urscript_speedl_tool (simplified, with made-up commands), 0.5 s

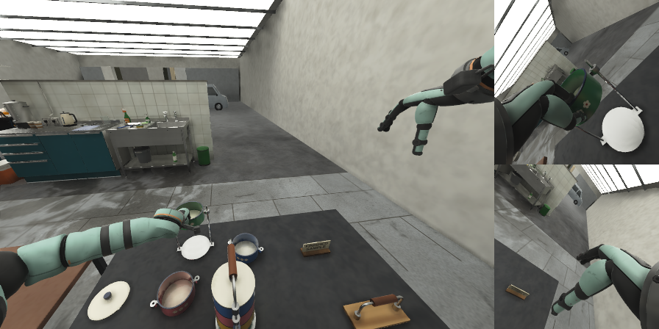R 318 98 337, 0 98 21, 2 -21 98, 81, tips 13 -10 103, 18 89 104, 3 90 105. L -238 494 486, -5 97 25, 14 25 -96, 0, tips 13 -31 103, 20 -40 105, 5 -40 104. Base. Camera 696, 0 43 90, 100 0 0

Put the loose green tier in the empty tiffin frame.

right: speedl(in_tool([0.000, 0.000, 0.000, 0.00, 0.00, 0.00]), a=5)
right: rq_move(0)
right: set_thumb([0.000, 0.000, 0.000])
right: set_index([0.000, 0.000, 0.000])
right: set_middle([0.000, 0.000, 0.000])
left: speedl(in_tool([0.001, 0.049, 0.186, 0.01, -0.01, 0.00]), a=5)
left: rq_move(255)
left: set_thumb([0.000, 0.000, 0.000])
left: set_index([0.000, 0.000, 0.000])
left: set_middle([0.000, 0.000, 0.000])
set_base([0.000, 0.000, 0.000])
